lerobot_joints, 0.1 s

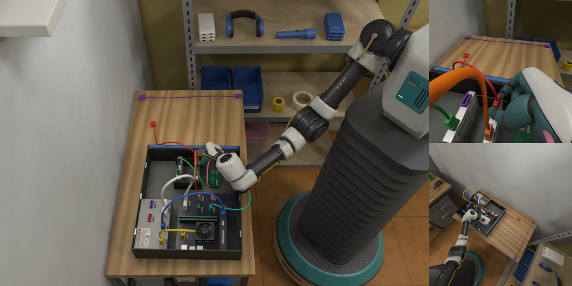R joints 34 3 46 -48 -88 149, 532 -416 97, 40 -42 -81, -69 -72 4, 7, tips 20 33 123, 15 65 125, 7 45 63, -10 43 56, -22 42 51. Torso joints 445. Base. Camera 941 210 1215, -36 -47 -81, -79 62 0
{"j1.pos": 33.8, "j2.pos": 2.9, "j3.pos": 46.0, "j4.pos": -48.4, "j5.pos": -87.6, "j6.pos": 149.4, "grip.pos": 7, "thumb_x.pos": 19.9, "thumb_y.pos": 33.3, "thumb_z.pos": 123.2, "index_x.pos": 15.2, "index_y.pos": 65.1, "index_z.pos": 125.4, "middle_x.pos": 6.6, "middle_y.pos": 44.6, "middle_z.pos": 62.9, "ring_x.pos": -10.4, "ring_y.pos": 43.1, "ring_z.pos": 56.1, "little_x.pos": -22.2, "little_y.pos": 41.8, "little_z.pos": 51.2, "t1.pos": 445.4, "forward.pos": 0.0, "left.pos": 0.0, "turn_left.pos": 0.0}

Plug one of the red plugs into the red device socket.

{"j1.pos": 33.7, "j2.pos": 3.0, "j3.pos": 46.4, "j4.pos": -47.5, "j5.pos": -88.3, "j6.pos": 148.8, "grip.pos": 0, "thumb_x.pos": 19.9, "thumb_y.pos": 67.3, "thumb_z.pos": 107.2, "index_x.pos": 22.5, "index_y.pos": 26.8, "index_z.pos": 106.3, "middle_x.pos": 6.6, "middle_y.pos": 44.7, "middle_z.pos": 62.9, "ring_x.pos": -10.7, "ring_y.pos": 42.4, "ring_z.pos": 55.8, "little_x.pos": -22.0, "little_y.pos": 41.8, "little_z.pos": 51.4, "t1.pos": 445.2, "forward.pos": 0.0, "left.pos": 0.2, "turn_left.pos": 0.0}
